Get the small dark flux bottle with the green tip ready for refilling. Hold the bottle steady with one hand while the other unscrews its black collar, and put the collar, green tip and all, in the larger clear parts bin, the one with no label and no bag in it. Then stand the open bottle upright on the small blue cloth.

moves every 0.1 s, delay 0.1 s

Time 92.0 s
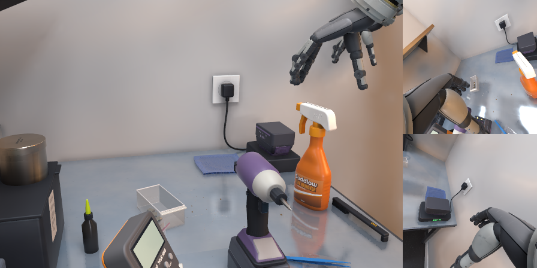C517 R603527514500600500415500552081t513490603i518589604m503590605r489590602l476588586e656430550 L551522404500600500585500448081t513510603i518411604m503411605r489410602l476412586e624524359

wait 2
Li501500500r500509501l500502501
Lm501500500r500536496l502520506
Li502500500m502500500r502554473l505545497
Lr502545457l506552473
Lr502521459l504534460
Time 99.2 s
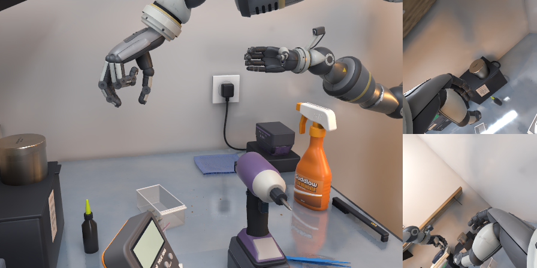C517 R537521478456496410411493545058t513504604i518574605m503575605r490576602l477576591e644559528 L471531405501600499596499526028t512480604i520440605m505440605r492466556l482467550e571480402

R499527500500500499500e496531504 L499527500500500499500e495519490
R500523500e496530502 L500524500e497518489
R500520500e495529501 L500520500500500500500e497518489
R500519500e495529500 L500519500e498519490
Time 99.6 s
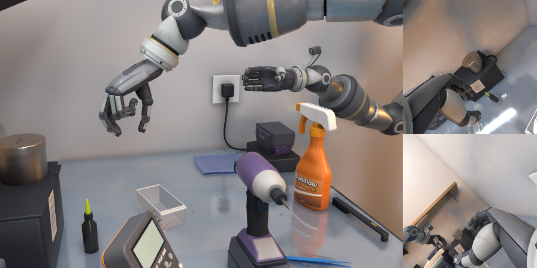C517 R536533479455497411411494545058t513504604i518574605m503575605r490576602l477576591e642572530 L470543405502600499596498527028t512480604i520440605m505440605r492466556l482467550e569488397

R500518500e495529500 L500519500e498520490
R501518499e495529501 L500519500e498522490
R501519499e495529501 L501518499e499524490
R501518500e494528500 L501517499e500526489
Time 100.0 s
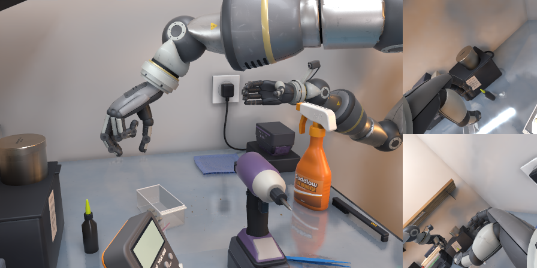C517 R536542479455497411411494545058t513504604i518574605m503575605r490576602l477576591e640585530 L470552405502600499596498527028t512480604i520440605m505440605r492466556l482467550e568497393

R501515499500500501500e493527500 L501515500e500528490
R501512499e492526501 L501512499501500501500e501530490
R502506499501500502500e490522501 L501506499e502529490
R502500499e493511502 L502499499501500501500e503516494
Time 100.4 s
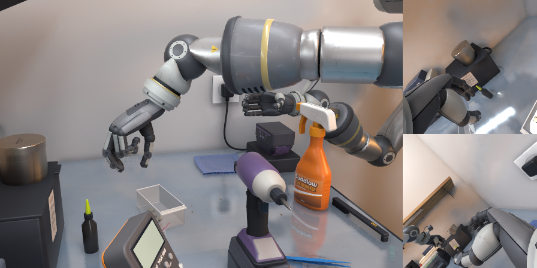C517 R536548478455496411411493545058t513504604i518574605m503575605r490576602l477576591e637597530 L471558405501600500596499527028t512480604i520440605m505440605r492466556l482467550e569510388

R502497499e497501502 Le502502497
Re500498501
L500502500
hold
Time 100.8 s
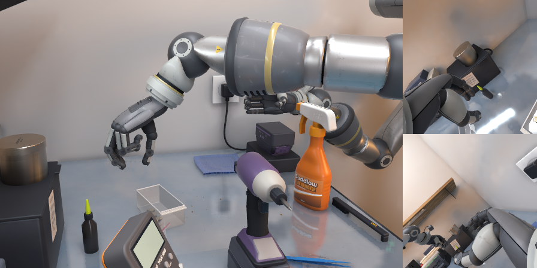C517 R537547478455496411411491545058t513504604i518574605m503575605r490576602l477576591e635600531 L471557405500600500596500527028t512480604i520440605m505440605r492466556l482467550e569514386

L497502500
L483504497500497500500
L464510495500493500500
L459512495500493500500
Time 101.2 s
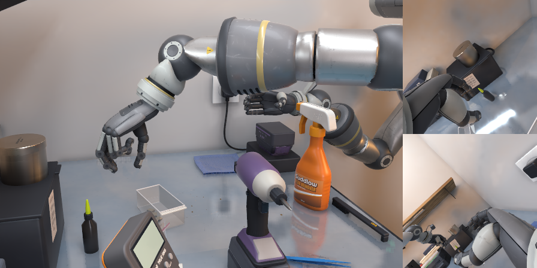C517 R537547478455497411411491545058t513504604i518574605m503575605r490576602l477576591e635600531 L466558404500600500595499530028t512481604i520440605m505440605r492466556l482467550e567511390

R499501500 L463511496500495500500
L470509496500497501500
R500500500 L483506499
hold
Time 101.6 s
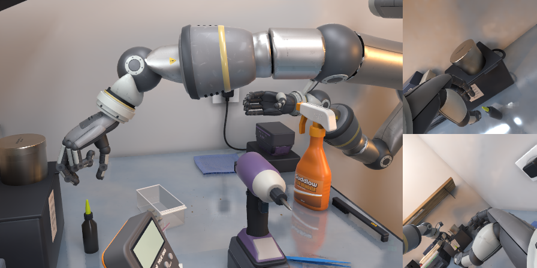C517 R537548478455497411411492545058t513504604i518574605m503575605r490576602l477576591e635600531 L451563402500600500593499536028t512481604i520440605m505440605r492466556l482467550e552512409

hold
hold
hold
hold
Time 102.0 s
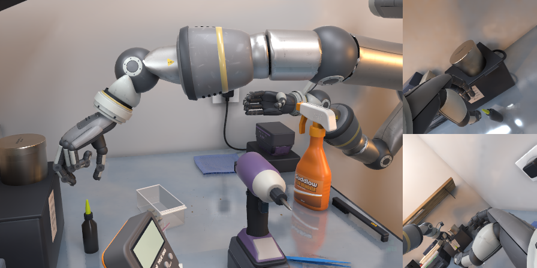C517 R537548478455497411411492545058t513504604i518574605m503575605r490576602l477576591e635600531 L451563402500600500593500536028t512481604i520440605m505440605r492466556l482467550e551513411

L500501499
L500502499
hold
hold
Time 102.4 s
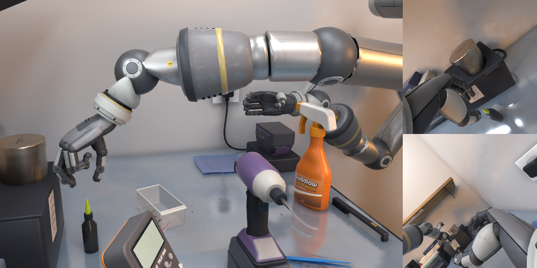C517 R537548478455497411411492545058t513504604i518574605m503575605r490576602l477576591e635600531 L451563402500600500593500536028t512481604i520440605m505440605r492466556l482467550e551513411

hold
L501517500
L502534500
L501535499
L500525500
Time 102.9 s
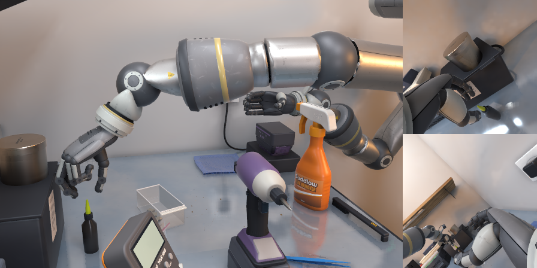C517 R537548478455497411411492545058t513504604i518574605m503575605r490576602l477576591e635600531 L451570402500600500593500536028t512481604i520440605m505440605r492466556l482467550e551516410

L500517500
L500513500
hold
L500502501
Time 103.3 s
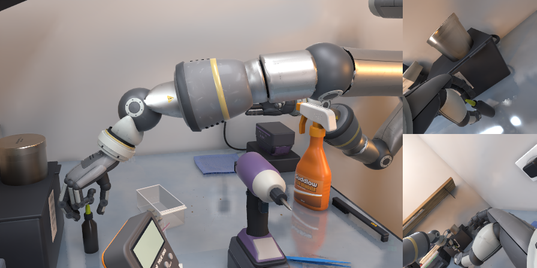C517 R537548478455497411411492545058t513504604i518574605m503575605r490576602l477576591e635600531 L451579402500600500593500536028t512481604i520440605m505440605r492466556l482467550e550520411

hold
hold
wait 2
L500499500
hold
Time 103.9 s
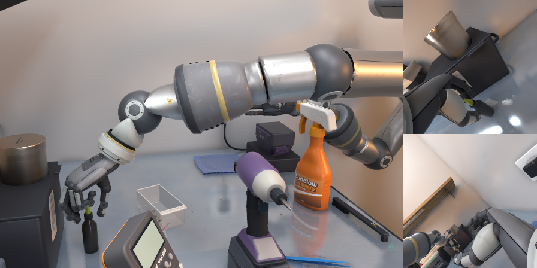C517 R537548478455497411411492545058t513504604i518574605m503575605r490576602l477576591e635600531 L451580402500600500593500536028t512481604i520440605m505440605r492466556l482467550e550520411

L500499501
hold
hold
hold
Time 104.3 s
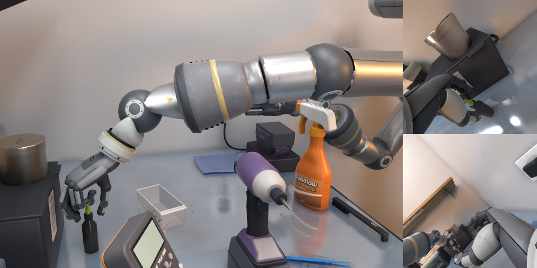C517 R537548478455497411411492545058t513504604i518574605m503575605r490576602l477576591e635600531 L451579402500600500593500536028t512481604i520440605m505440605r492466556l482467550e550519411

Lt500496500i500504500m500504500
Lt500495500i500506500m500505500
Lt500495500m500505500
Lt500496500i500506500m500505500
Lt500496500i500506500m500505500
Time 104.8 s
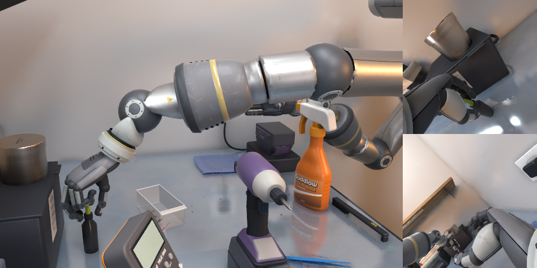C517 R537548478455497411411492545058t513504604i518574605m503575605r490576602l477576591e635600531 L451579402500600500593500536018t512476604i520446606m505445605r492466556l482467550e550519411

Lt500496500i500506500m500505500
Lt500496500i500506500m500505500
Lt500501500i500506500
Lt500497499i499502499m500502499
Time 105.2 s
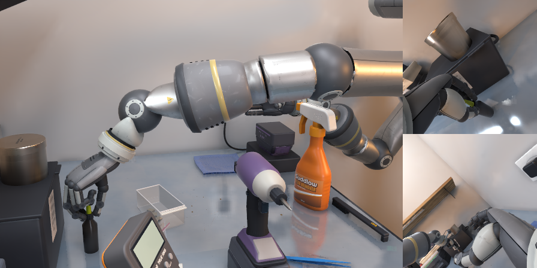C517 R537548478455497411411492545058t513504604i518574605m503575605r490576602l477576591e635600531 L451579402500600500593500536010t512473605i520452606m505450606r492466556l482467550e550519411

Lt501490497i499503498m500503498r500500499l500500499
Lt502483494i498504497m500505497r500500497l501500498
Lt502483494i499506497m500506497
Lt501485495i499507497m499508496l501500498
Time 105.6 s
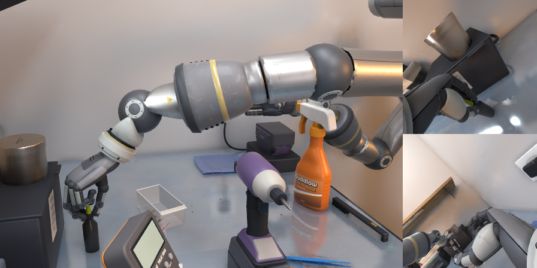C517 R537548478455497411411492545058t513504604i518574605m503575605r490576602l477576591e635600531 L451579402500600500593500536007t513471604i520452605m505450605r492466554l482467549e550519411

Lr500500498l501500498
Lt501487496i498507498r500500498
Lr500500498l500500498
hold
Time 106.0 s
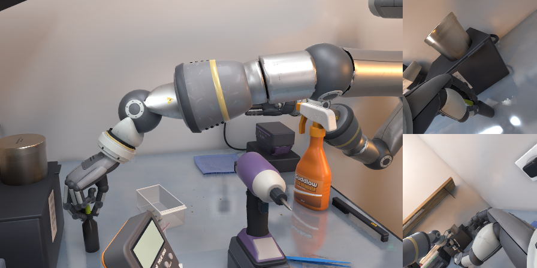C517 R537548478455497411411492545058t513504604i518574605m503575605r490576602l477576591e635600531 L451579402500600500593500536007t513471604i520453605m504450605r492467552l483467547e550519411

L500494500r500500498l500500498
L500484500
L500481505500506500500
L501487514500516500500r500499498l500499499
